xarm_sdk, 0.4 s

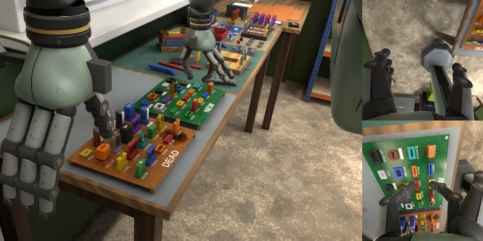R 444 -389 70, -6 1 -100, -100 4 6, 27, tips 0 -23 145, 23 101 131, 0 22 146, -23 101 131. L 399 269 216, 0 0 -100, 0 -100 0, 126, tips 0 76 145, 23 -74 147, 0 -74 147, -23 -74 147. Base. Camera 179 535 471, 27 -82 -51, -93 -36 8
right.set_servo_cartesian([443.8, -388.6, 69.8, 176.7, 0.2, -92.2])
right.set_gripper_position(184)
right.move_thumb(0.0, -23.2, 144.6)
right.move_index(23.0, 100.7, 130.7)
right.move_middle(0.0, 21.8, 146.3)
right.move_ring(-23.0, 100.9, 130.8)
left.set_servo_cartesian([399.0, 268.8, 216.0, -179.9, 0.1, 0.0])
left.set_gripper_position(850)
left.move_thumb(0.0, 75.7, 144.9)
left.move_index(23.0, -74.0, 146.6)
left.move_middle(0.0, -74.0, 146.6)
left.move_ring(-23.0, -74.0, 146.6)
base.move(0.0, 0.0, 0.0)

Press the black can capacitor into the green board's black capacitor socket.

right.set_servo_cartesian([482.6, -299.7, 69.8, 177.1, 0.1, -92.1])
right.set_gripper_position(188)
right.move_thumb(0.0, -23.4, 144.2)
right.move_index(23.0, 102.0, 129.7)
right.move_middle(0.0, 22.5, 146.2)
right.move_ring(-23.0, 103.3, 128.3)
left.set_servo_cartesian([399.2, 268.9, 215.9, -180.0, 0.1, 0.0])
base.move(0.0, 0.1, 0.0)
